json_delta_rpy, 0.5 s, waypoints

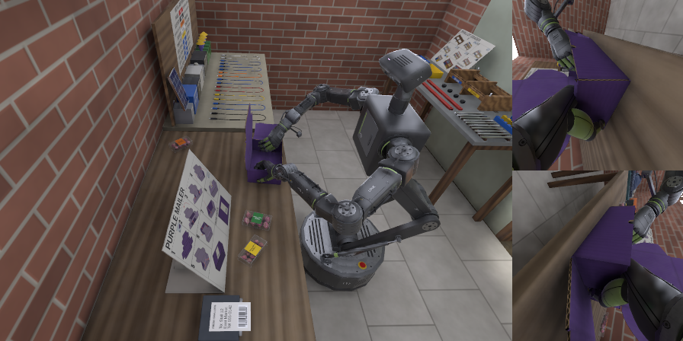R 530 -144 23, 75 -6 -66, 5 100 -2, 0, tips 18 40 124, 24 51 125, 5 52 124, -12 51 122, -27 50 109. L 544 84 25, 65 -6 -76, 7 100 -1, 4, tips 14 -37 123, 20 -55 123, 5 -56 123, -12 -56 121, -28 -59 109. Base. Camera 561 972 905, 0 -73 -68, -100 -4 4

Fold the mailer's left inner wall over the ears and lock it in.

{"right": {"position": {"x": -0.1, "y": -2.2, "z": -10.1}, "rotation": {"roll": 0.0, "pitch": -1.1, "yaw": 0.4}, "thumb": {"thumb_x": 2.4, "thumb_y": 33.1, "thumb_z": -17.9}, "index": {"index_x": -5.3, "index_y": -15.9, "index_z": -8.0}, "middle": {"middle_x": 0.2, "middle_y": -5.0, "middle_z": -2.8}, "ring": {"ring_x": 0.8, "ring_y": -4.5, "ring_z": -2.1}, "little": {"little_x": 0.1, "little_y": -0.9, "little_z": -0.3}}, "left": {"position": {"x": 4.0, "y": -5.4, "z": 3.0}, "rotation": {"roll": -0.6, "pitch": -1.7, "yaw": -2.4}, "grip": 0.21, "thumb": {"thumb_x": 0.5, "thumb_y": 10.5, "thumb_z": 0.6}, "index": {"index_x": 0.1, "index_y": -10.3, "index_z": 1.1}, "middle": {"middle_x": 0.0, "middle_y": -8.9, "middle_z": 1.0}, "ring": {"ring_x": 0.0, "ring_y": -12.7, "ring_z": -0.1}, "little": {"little_x": 1.0, "little_y": -8.4, "little_z": 0.0}}, "base": {"forward": -0.1, "left": -0.1, "turn_left": 0.0}}
